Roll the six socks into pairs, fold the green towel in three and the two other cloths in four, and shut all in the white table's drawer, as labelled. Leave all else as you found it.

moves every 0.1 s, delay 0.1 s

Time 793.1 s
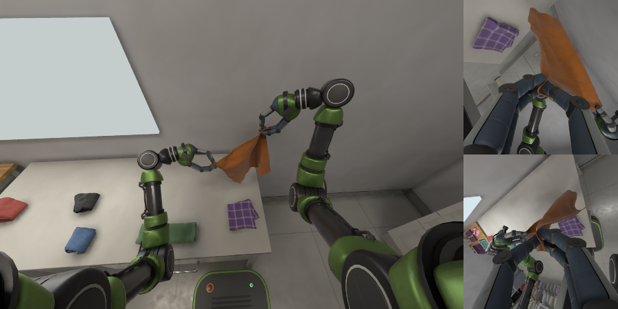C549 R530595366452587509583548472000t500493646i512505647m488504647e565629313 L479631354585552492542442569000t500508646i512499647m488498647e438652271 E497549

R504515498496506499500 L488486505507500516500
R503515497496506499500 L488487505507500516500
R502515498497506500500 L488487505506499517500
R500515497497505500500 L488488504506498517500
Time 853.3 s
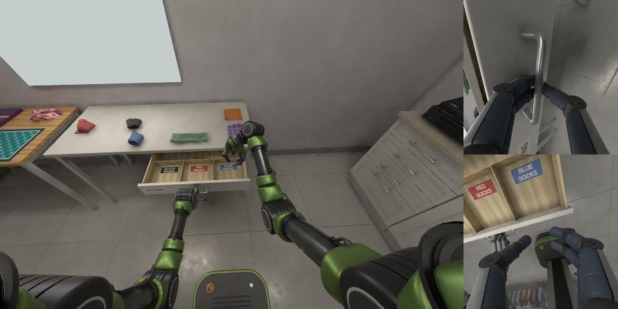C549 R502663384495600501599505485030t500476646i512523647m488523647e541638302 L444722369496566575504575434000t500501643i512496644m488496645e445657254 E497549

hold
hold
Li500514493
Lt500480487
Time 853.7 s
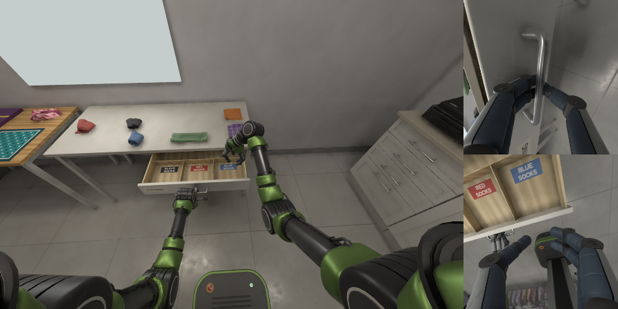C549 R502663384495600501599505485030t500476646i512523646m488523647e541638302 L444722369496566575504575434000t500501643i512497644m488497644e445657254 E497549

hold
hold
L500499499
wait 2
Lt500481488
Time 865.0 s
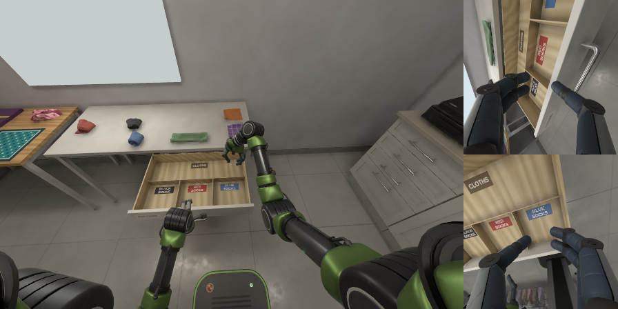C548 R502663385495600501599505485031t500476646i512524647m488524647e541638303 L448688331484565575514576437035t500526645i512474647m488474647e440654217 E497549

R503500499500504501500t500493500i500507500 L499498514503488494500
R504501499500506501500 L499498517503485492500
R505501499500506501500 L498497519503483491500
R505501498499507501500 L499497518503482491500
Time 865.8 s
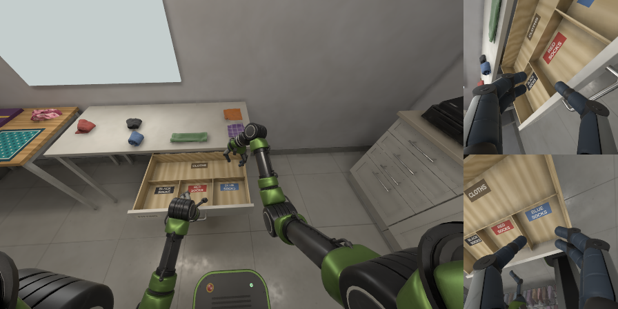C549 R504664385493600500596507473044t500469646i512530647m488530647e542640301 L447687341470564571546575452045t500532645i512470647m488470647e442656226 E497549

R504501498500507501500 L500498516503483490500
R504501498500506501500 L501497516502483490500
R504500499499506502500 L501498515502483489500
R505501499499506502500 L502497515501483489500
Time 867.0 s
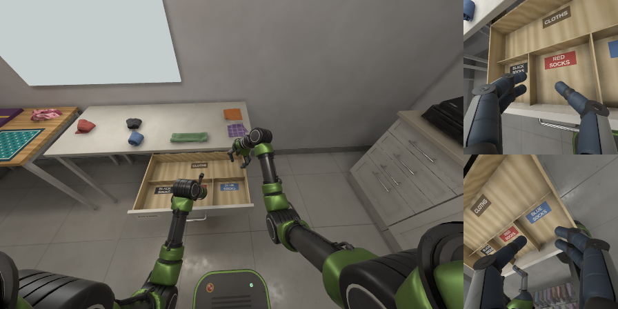C549 R508665384488599501587511452044t500469646i512530647m488530647e545643296 L449685357459576551587549497045t500532645i512470647m488470647e445658247 E497549

R504500498500506502500 L508496512499484487500
R504500498500506501500 L508496512499484487500
R504500499499506501500 L509495512498485487500
R504500499499506502500 L509496512498485487500
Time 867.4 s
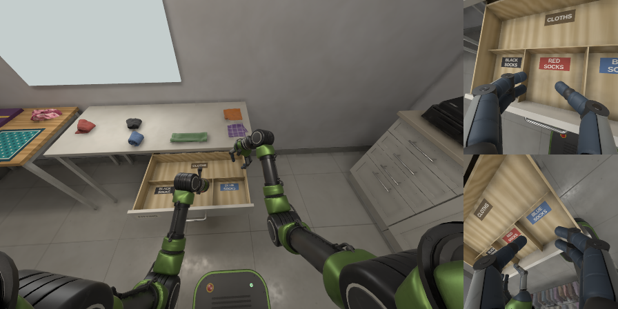C549 R509665384486599502584512447044t500469646i512530647m488530647e546644294 L451685361462581544592537511045t500532645i512470647m488470647e445657251 E497549

R504500499500506502500 L510495512498485487500
R503500498500506502500 L510495511498485487500
R503500498500506502500 L511493512498485486500
R503499498500506502500 L512493511498485486500
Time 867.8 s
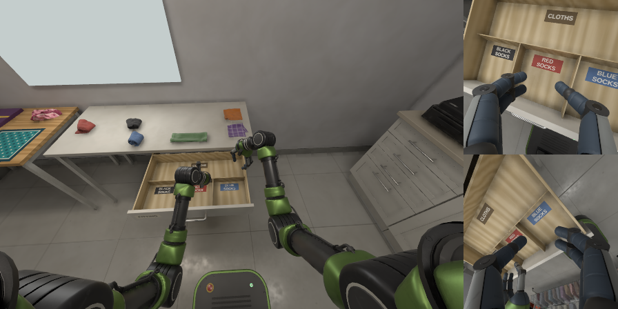C549 R510666383484599502580514441044t500469646i512530647m488530647e546645293 L455683365468588535593524527045t500532645i512470647m488470647e446656258 E497549

R504499499500506502500 L513492512497486486500
R504500499500506502500 L513491512497486486500
R504500499500506502500 L514491512497486486500
R504500499500506502500 L514490512497486486500
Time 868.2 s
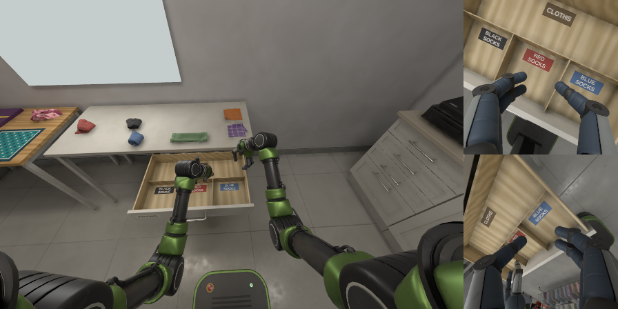C549 R512666383482598503574516435044t500469646i512530647m488530647e547646291 L460681369478594526590508544045t500532645i512470647m488470647e447654265 E497549

R503499499500505502500 L515489511496486486500
R503499499500505502500 L515488512496487485500
R503499498500505502500 L516488512496487485500
R504499498500506502500 L516487512496487485500
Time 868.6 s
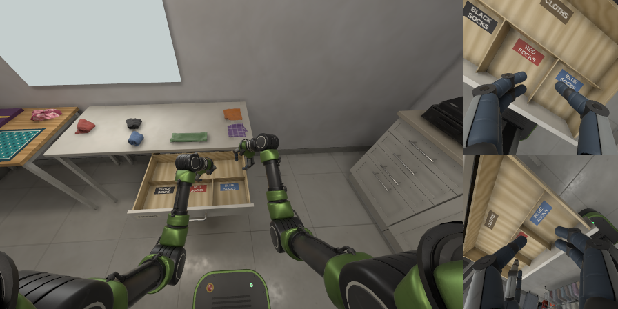C549 R513666383480598504570517431044t500469646i512530647m488530647e548647290 L464678373489597520583498556045t500532645i512470647m488470647e447653270 E497549

R503499498500506503500 L517486512495487485500
R503499499500506503500 L517484512495487485500
R503499499500506503500 L517483512495488485500
R503498499500505502500 L517482513495488484500
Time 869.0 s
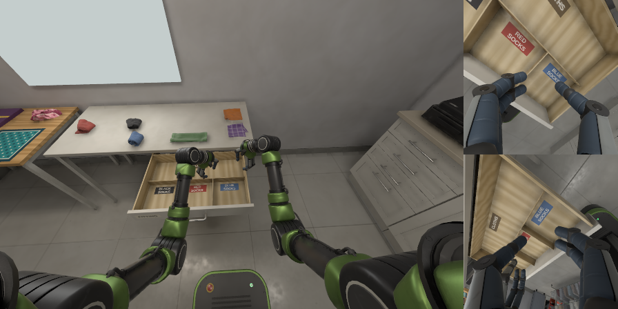C549 R514666383477597505565519426044t500469646i512530647m488530647e548648288 L470673377503599514573488568045t500532645i512470647m488470647e448651276 E497549

R504498499501505502500 L517481513495488484500
R503498499501505502500 L517481512495489484500
R503499499500505502500 L514483510496491487500
L511487507497494491500
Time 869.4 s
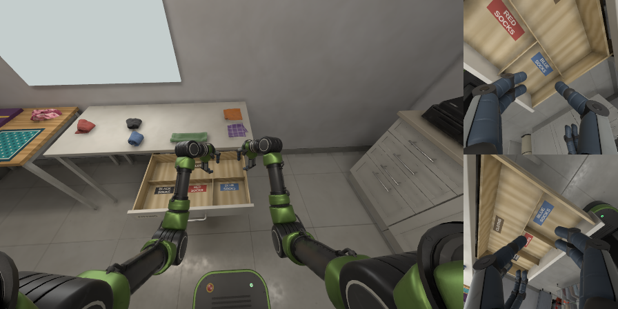C549 R515665383475597507560521423044t500469646i512530647m488530647e549648287 L476667381520598509560480578045t500532645i512470647m488470647e448648281 E497549

R501499499500502501500 L506492504498496495500
hold
hold
hold
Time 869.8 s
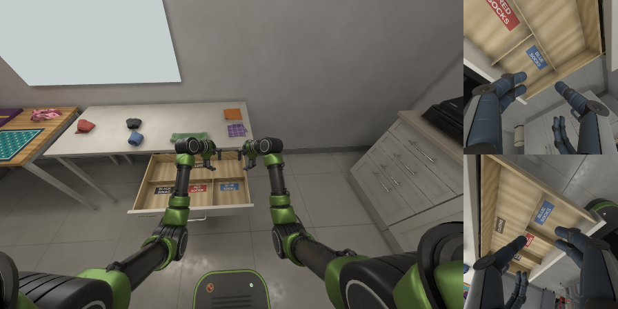C549 R515665383474596508558522421044t500469646i512530647m488530647e549649286 L479665383525596508555479581045t500532645i512470647m488470647e448647284 E497549

hold
B503499500
B510498500
R501500499 B518497500
B525497500
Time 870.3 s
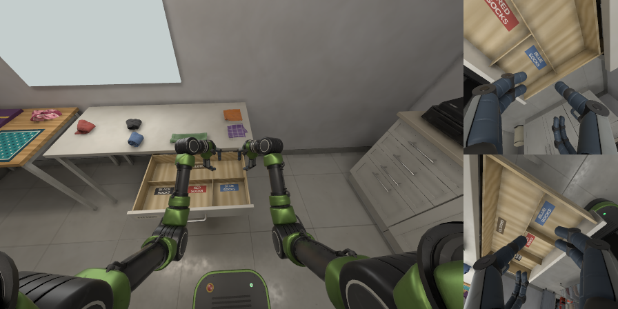C548 R515665384474596508558522421044t500469646i512530647m488530647e549649288 L479665384525596508555479581045t500532645i512470647m488470647e448647286 E497549

B532495501
B538494501
R500499499 B544493501
B548493500
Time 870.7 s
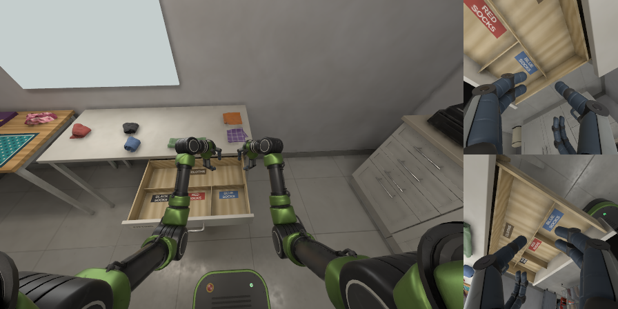C548 R515665384474596508558522421044t500469646i512530647m488530647e549649284 L479665383525596508555479581045t500532645i512470647m488470647e448647282 E497549

B552492501
L500500499 B556491501
B559491501
B560491500
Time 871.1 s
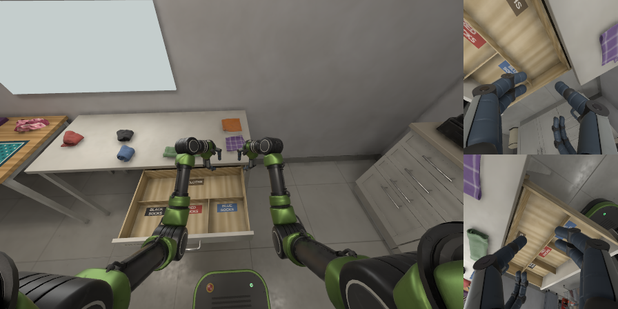C548 R515665384474596508558522421044t500469646i512530647m488530647e549649283 L479665383525596508555479581045t500532645i512470647m488470647e448647282 E497549

B560491501
B560490501
B558491501
B556491500
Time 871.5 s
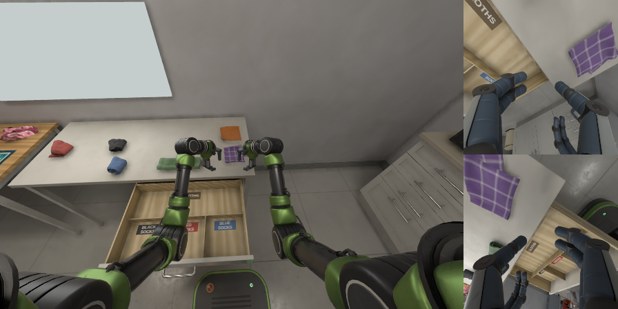C549 R515665383474596508558522421044t500469646i512530647m488530647e549649283 L479665383525596508555479581045t500532645i512470647m488470647e448647281 E497549

B553492501
B549492501
B543493501
B538494500
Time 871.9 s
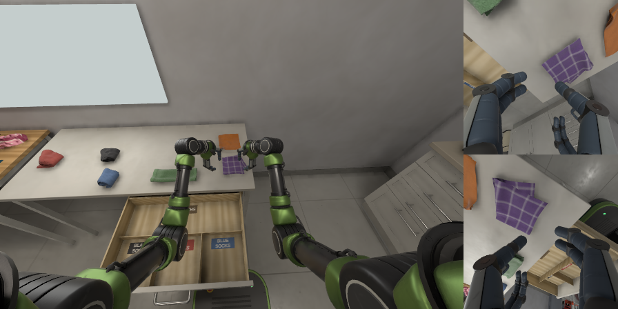C549 R515665383474596507558522421044t500469646i512530647m488530647e549649283 L479665382525596508555479581045t500532645i512470647m488470647e448647281 E497549

B532495500
B525496500
B518497501
B510499500
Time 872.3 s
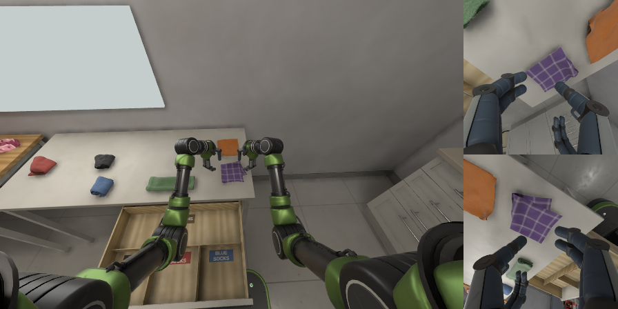C549 R515665382474596507558522421044t500469646i512530647m488530647e549649285 L479665382525596508555479581045t500532645i512470647m488470647e448647283 E497549

hold
hold
hold
hold
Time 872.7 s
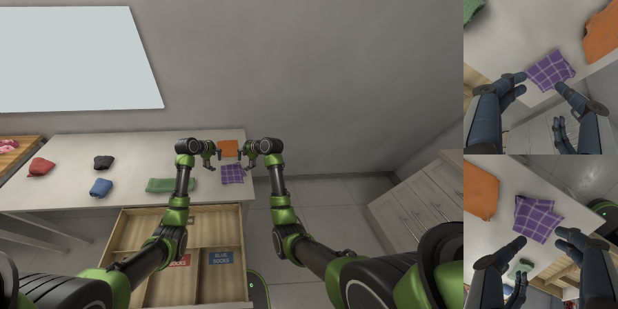C548 R515665383474596508558522421044t500469646i512530647m488530647e549649286 L479665383525596508555479581045t500532645i512470647m488470647e448647284 E497549

hold
hold
hold
hold
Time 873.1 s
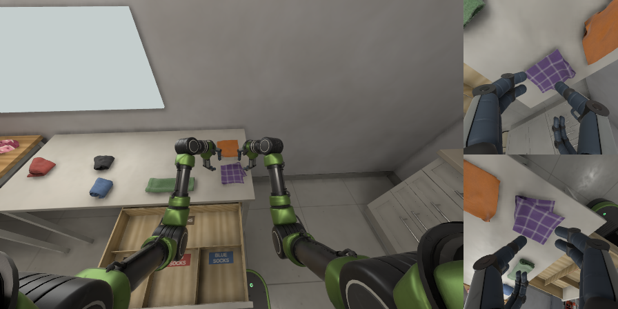C549 R515665383474596508558522421044t500469646i512530647m488530647e549649286 L479665383525596508555479581045t500532645i512470647m488470647e448647284 E497549

hold
R500499499 L500499499
hold
hold
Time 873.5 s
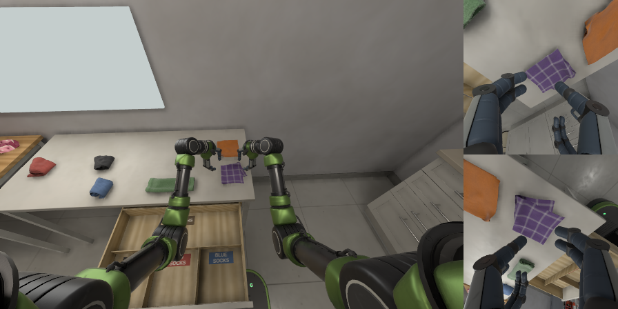C549 R515665383474596508558522421044t500469646i512530647m488530647e549649286 L479665383525596508555479581045t500532645i512470647m488470647e448647284 E497549

hold
R499501504499501499500t500502500i500498500m500498500 L502501502499499501500t500498500i500502500m500502500
R498503509498502498500i500499500m500499500 L504503506498499501500i500503499m500503499
R496506516497503496500t500507498i500495499m500495499 L506507511496498502500t500489498i500509498m500509498
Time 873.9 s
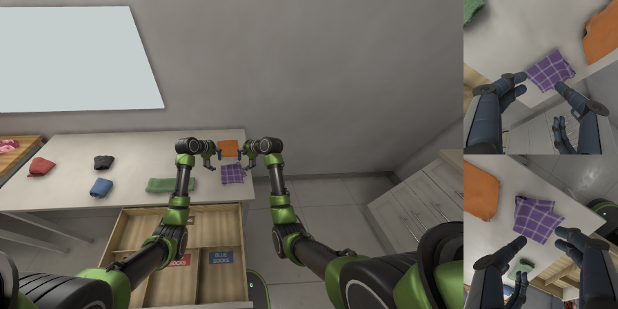C549 R515665384475596507557521421043t500469646i512530647m488530647e549649286 L479665383525597508555479581043t500531645i512470647m488470647e448647284 E497549

R495509519496503495500t500502500i500499500m500499500 L508509515495497502500t500498500i500502500m500502500
R495510521495504495500t500506498i500495499m500495499 L508511516494497503500t500490497i500508498m500508498
R495512520495504494500t500500501i500498501m500499501 L508512516495497503500t500502501i500499501m500499501
R495512519495505494500t500504500i500497500m500497500 L507512514495497503500
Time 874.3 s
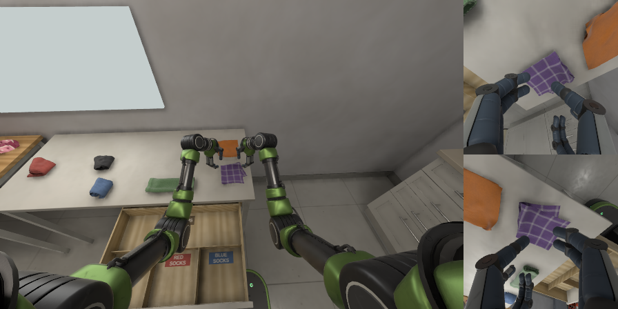C549 R514669390480598503555514418035t500474645i512526646m488526646e547645292 L481669388522598502553486584029t500523644i512477645m488477645e450644289 E497549

R495513518496504494500t500498501i500500501m500500501 L508513513495496503500
R495513516496504495500 L507514512494496503500
R496515515495504495500i500501500 L507515512494497503500
R496515514495505495500 L506515511495497503500
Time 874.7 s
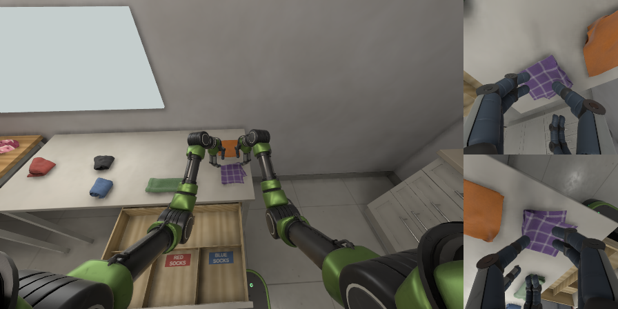C549 R512673396486599498552506415035t500474645i512526647m488526647e545641299 L484673393519598497550494587035t500527645i512475647m488475647e452640295 E497549

R496515513495505494500 L505516510495497503500
R496516511495504494500 L505516509495497503500
R496516509496504494500 L505517508495497503500
R496517508 L505517507496498503500
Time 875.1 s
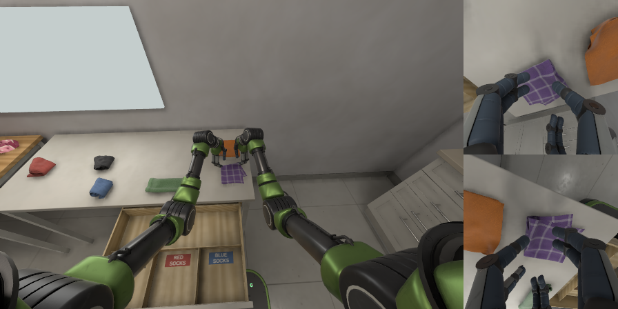C549 R511679401492599492548497412036t500473645i512526647m488526647e542636305 L485679396516598491547501588035t500527645i512475647m488475647e454636300 E497549

R496519507 L504519507
R497520506 L503520506
R498522504500500500500 L502521504
R498521501 L501521501
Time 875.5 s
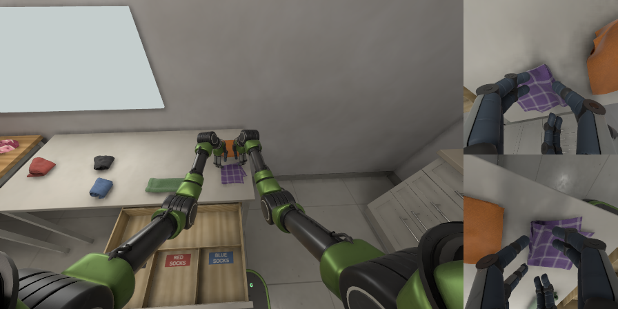C549 R510686403495599490546494411036t500473645i512526647m488526647e540633308 L487686399514598488546505589035t500527645i512475647m488475647e456632304 E497549

R499521499 L501521499
R499517497 L500517497
R500513497 L500513497
hold
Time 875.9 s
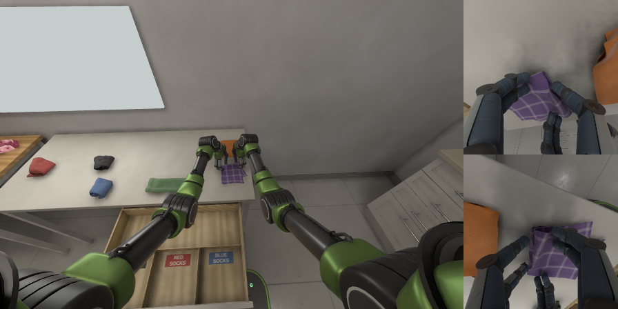C549 R510693403495599490546494411036t500473645i512526647m488526647e540632309 L487693399514598488546505589035t500527645i512475647m488475647e456632304 E497549

R500502498 L500503498
hold
hold
Rt500505500i500495500m500494500 Lt500495500i500505500m500505500
R500501499
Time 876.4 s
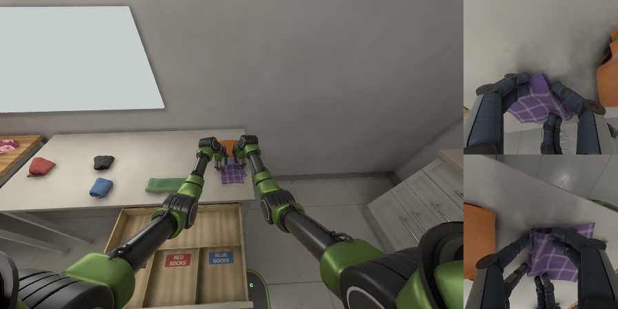C549 R510694403495599491546494411036t500473645i512526647m488526647e540633308 L487694399514598488546504589035t500527645i512475647m488475647e456632304 E497549

Rt500505500i500495500m500494500 Lt500495500i500505500m500505500
Rt500505500i500495500m500494499 Lt500495500i500505500m500505500
Rt500505500i500495500m500494499 Lt500495500i500505500m500505500
Rt500505500i500495500m500494500 Lt500495500i500505500m500505500
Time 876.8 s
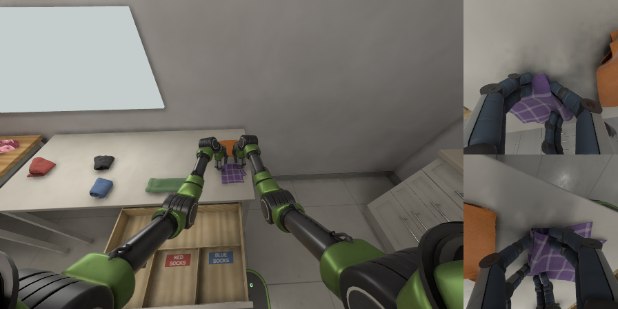C549 R510694404495599491546494411024t500479645i512520647m488519647e540633309 L487694399514598488546504589023t500521645i512480647m488481647e456632304 E497549

Rt500505500i500495500m500495500 Lt500495500i500505500m500505500
Rt500505500i500495500m500495500 Lt500495500i500506500m500505500
Rt500505500i500495500m500494500 Lt500495500i500506500m500505500
Rt500505500i500495500m500494500 Lt500495500i500506500m500506500
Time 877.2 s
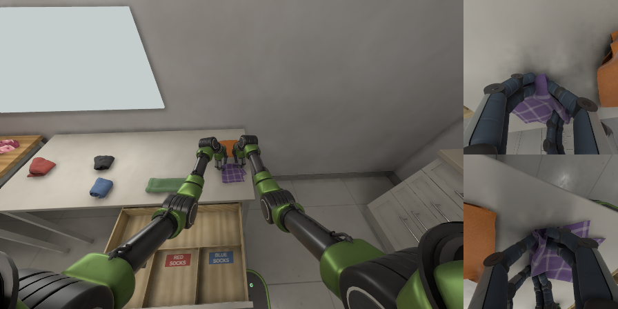C549 R510694404495599491546494411015t500483646i512517647m488514647e540633309 L487694399514598488546505589014t500516646i512484647m488486647e456632305 E497549

Rt500506500i500494500m500494500 Lt500495500i500506500m500506500
Rt500506500i500494500m500494500 Lt500495500i500506500m500506500
Rt500506499i500494499m500494499 Lt500495500i500506500m500506500
Rt500507499i500496499m500493499 Lt500494499i500507499m500506499
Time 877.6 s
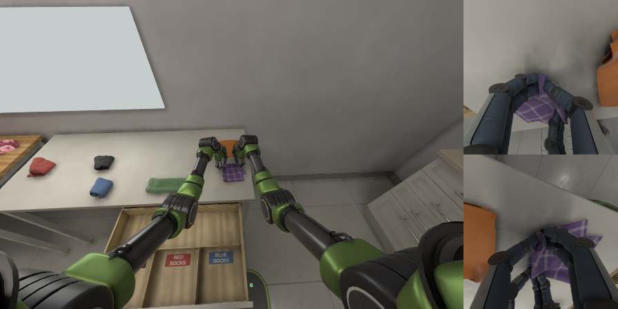C549 R510693404495599490546494411006t500488646i512514647m488509647e540632309 L487694399513598488546505589003t500510646i512489647m488491647e456632305 E497549

Rt500502499i500499499m500493499 Lt500494499i500507499m500507499
Rm500495499 Lt500498499i500508499m500507499
Rt500505498i500495499m500495498 Li500508499m500503499
Rt500509496i500492497m500493496 L500502499i500509498m500503498
Rt500511496i500492497m500492496 Lt500493497i500505497m500506497
